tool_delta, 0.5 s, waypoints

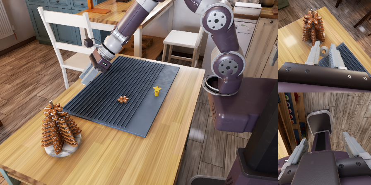R 631 419 795, 0 100 0, 99 0 -14, 94. L -212 438 690, -66 71 -26, -38 -1 92, 27. Base. Camera 693, 0 59 81, 100 -1 0

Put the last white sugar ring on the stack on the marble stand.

R500500500 L583447570514501487496 B500500500
